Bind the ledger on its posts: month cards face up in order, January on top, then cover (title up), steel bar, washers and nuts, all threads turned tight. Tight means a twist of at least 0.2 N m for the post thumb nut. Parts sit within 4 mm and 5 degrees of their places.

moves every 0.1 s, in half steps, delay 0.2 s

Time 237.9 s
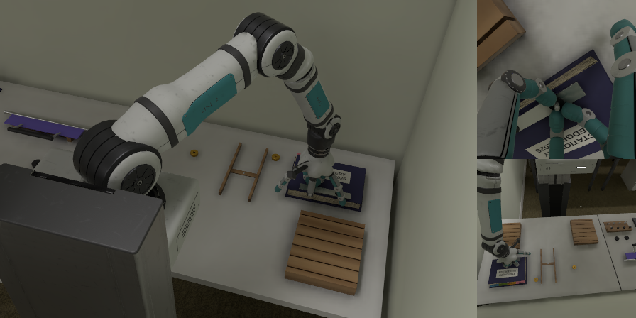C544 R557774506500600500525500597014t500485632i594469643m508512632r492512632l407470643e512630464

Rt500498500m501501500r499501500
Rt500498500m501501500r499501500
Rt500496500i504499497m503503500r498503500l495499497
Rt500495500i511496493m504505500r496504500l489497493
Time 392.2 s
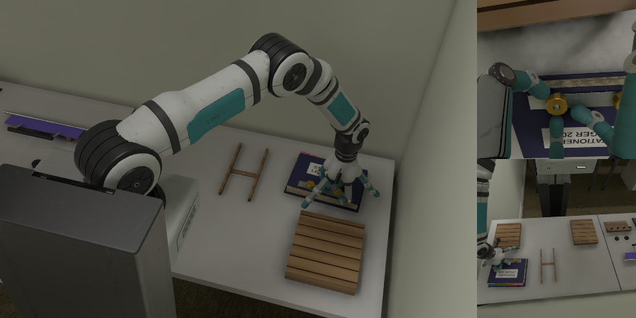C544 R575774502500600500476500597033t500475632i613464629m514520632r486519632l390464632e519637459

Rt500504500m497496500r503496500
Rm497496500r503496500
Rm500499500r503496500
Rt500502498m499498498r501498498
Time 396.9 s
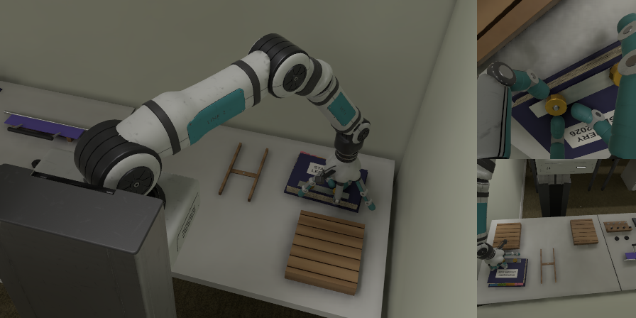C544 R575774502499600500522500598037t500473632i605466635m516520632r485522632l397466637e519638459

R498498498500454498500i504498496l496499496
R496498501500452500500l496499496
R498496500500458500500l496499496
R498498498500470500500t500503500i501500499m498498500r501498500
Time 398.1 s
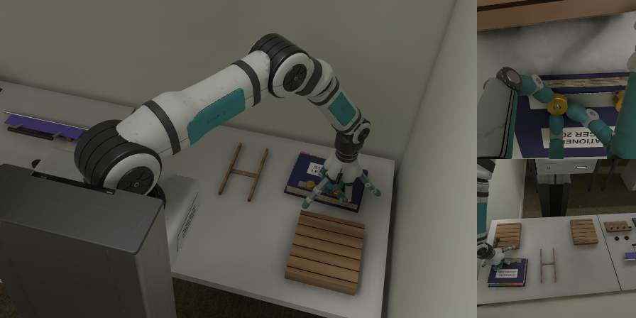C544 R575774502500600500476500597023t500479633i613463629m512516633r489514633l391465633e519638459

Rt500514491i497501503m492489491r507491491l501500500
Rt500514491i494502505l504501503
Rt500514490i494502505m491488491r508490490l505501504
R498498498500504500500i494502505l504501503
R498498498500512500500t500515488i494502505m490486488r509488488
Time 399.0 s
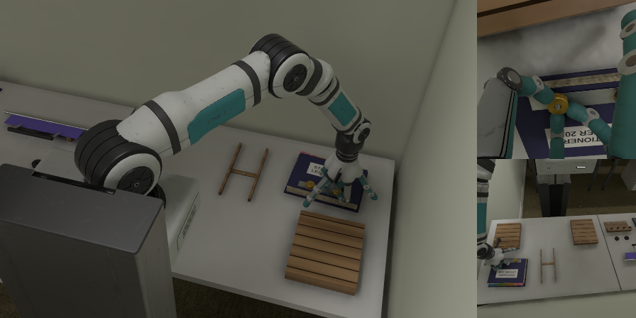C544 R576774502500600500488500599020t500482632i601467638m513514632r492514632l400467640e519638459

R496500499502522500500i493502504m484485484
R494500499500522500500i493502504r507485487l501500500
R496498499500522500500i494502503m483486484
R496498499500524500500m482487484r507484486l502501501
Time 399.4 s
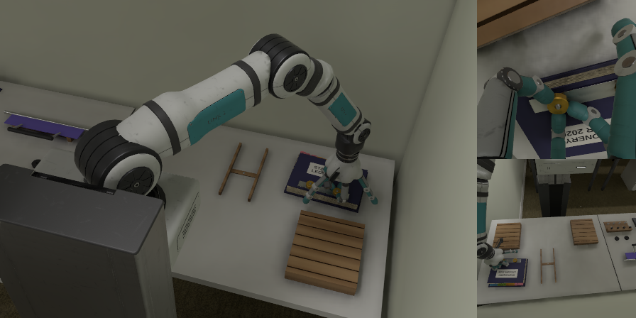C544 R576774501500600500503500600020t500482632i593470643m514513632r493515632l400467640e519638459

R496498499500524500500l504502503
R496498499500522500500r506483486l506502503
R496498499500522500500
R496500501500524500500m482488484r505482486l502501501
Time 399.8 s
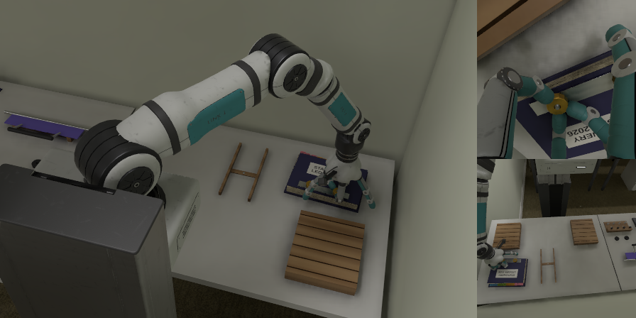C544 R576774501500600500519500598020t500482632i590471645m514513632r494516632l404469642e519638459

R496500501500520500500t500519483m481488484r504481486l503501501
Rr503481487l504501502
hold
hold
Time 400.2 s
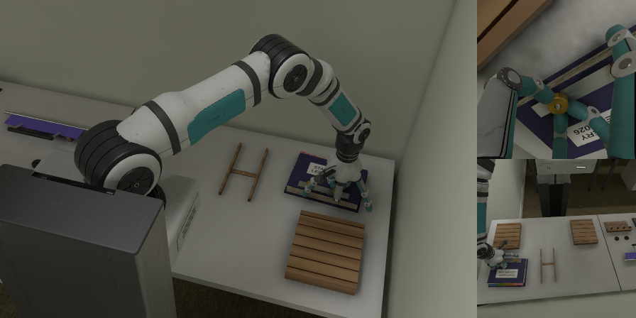C544 R576774501500600500530500596021t500481632i590471645m515513632r495516632l409470644e519638459

R498498498500500500500t501520483m480489484r502481487
hold
hold
Rt501520483m479489484r501480487
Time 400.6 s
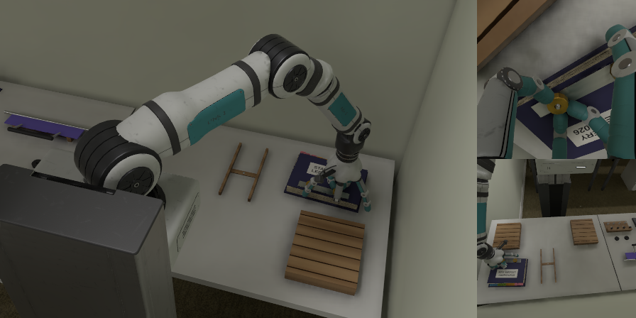C544 R576774501500600500528500596021t500482632i590471645m514513632r494516632l411471645e519638459

R498498498500500500500
hold
hold
Rt501520482m480489483r501479486
Rt501515487m486489487r503485489
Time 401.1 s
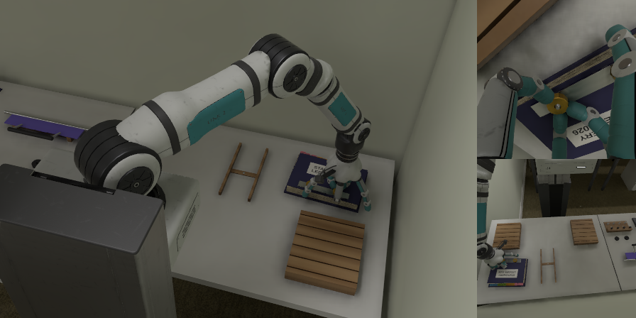C544 R576774501500600500527500596020t500482632i590471645m513513632r494516632l411471645e519638459

R496498501502500500500t500506496m494497497r501494497
R496498501502494500500t500499500m501500500r500500501
Rr499501500
R496498501t500499500m501501500
R496498499500500500500t500499500r499501499
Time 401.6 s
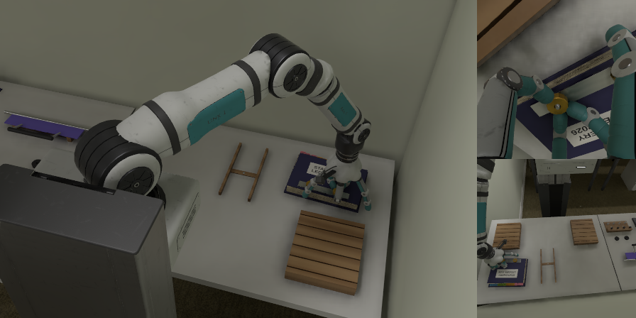C544 R576774501500600500524500597023t500480633i590471645m514514633r494517633l411471645e519637459

R498498498t500497500m502503500r498503500
Rt500493500i508498496m503506500r494506500l492498496
Ri513496493m502505500r493505500l487496492
Rt500497500i513496492m500504500r494502500l485495491
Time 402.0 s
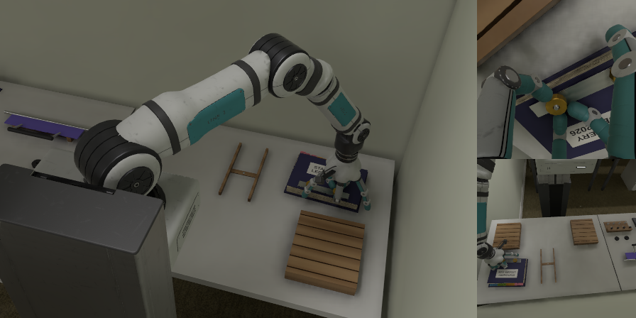C544 R575774502499600500523500597029t500477633i591471644m516517633r491520632l410470645e519637459

Ri513496491l487496491
R498490498i511496492l489496491
R498482498l492497493
R498466498i505498495l494498495
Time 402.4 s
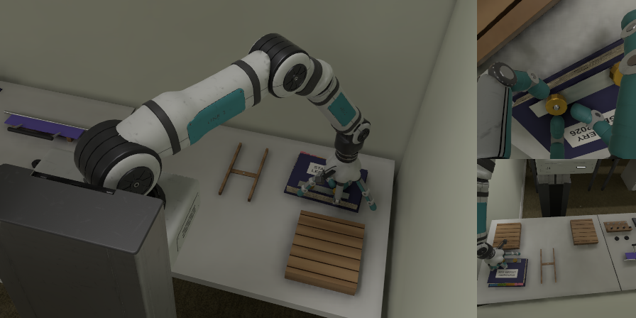C544 R575773502500600500524500597036t500474633i607465634m516520633r486522632l393465634e519637459

R498452498i503499498r499500500
R493438497
R483432493
R461436486
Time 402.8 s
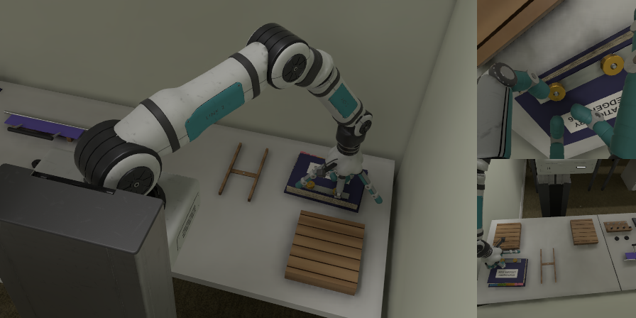C544 R575764501500600501524499597036t500474633i612464630m516520633r485521632l387463629e518629457

R438446475
R422454469
R414460467
R410466465
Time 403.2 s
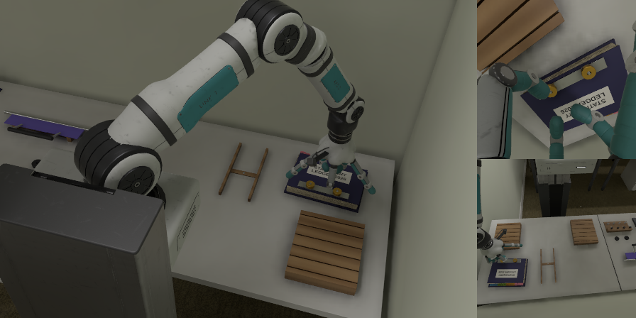C544 R563752497500600501524499597036t500474633i612463629m516520633r485521632l387463629e511612455

R410466465
R410466465
R410466465
R411466463
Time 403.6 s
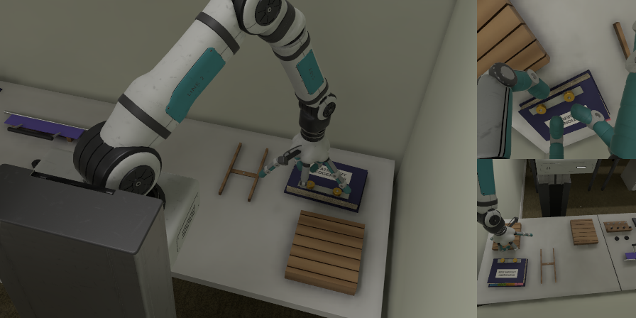C544 R543744489500600501524499597036t500474633i612463629m516520633r485521632l387463629e501597451

R411466463
R414468467
R421470470
R440476475
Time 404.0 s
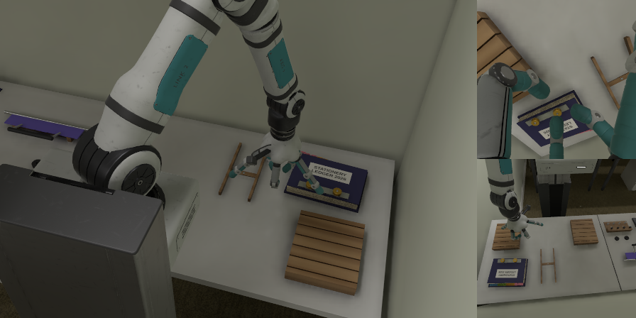C544 R524737482500600501524499597036t500474633i612463629m516520633r485521632l387463629e490585447

R461484484
R480492491
hold
hold
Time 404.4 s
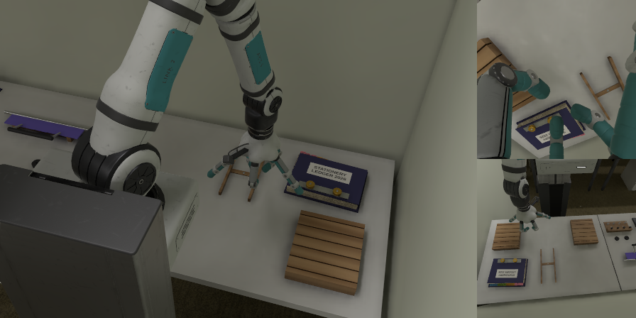C544 R514734478500600501524499597036t500474633i612463629m516520633r485521632l387463629e483580444

hold
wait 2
R501500496
hold
R502498498
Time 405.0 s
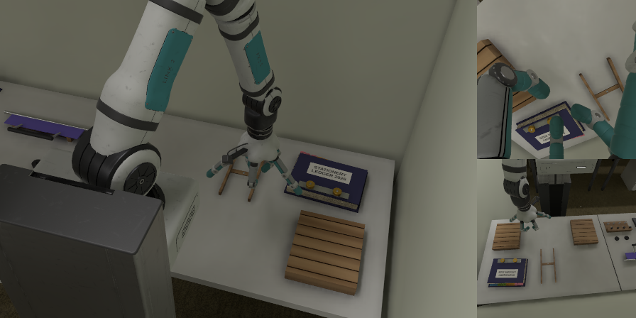C544 R514734478500600500524500597036t500474633i612463629m516520633r485521632l387463629e484580444

hold
hold
hold
hold
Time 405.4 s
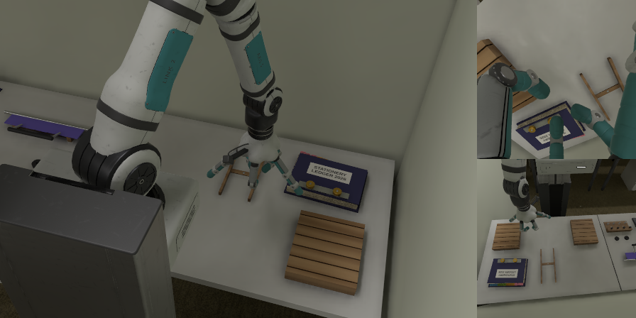C544 R515734478500600500524500597036t500474633i612463629m516520633r485521632l387463629e484580444

hold
hold
hold
hold
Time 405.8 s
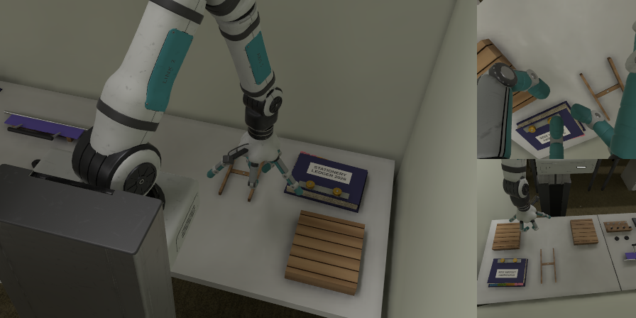C544 R515734478500600500524500597036t500474633i612463629m516520633r485521632l387463629e484580444

hold
hold
hold
hold
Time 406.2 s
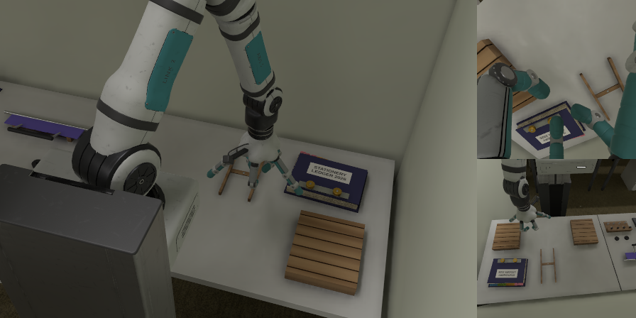C544 R515734478500600500524500597036t500474633i612463629m516520633r485521632l387463629e484580444

done
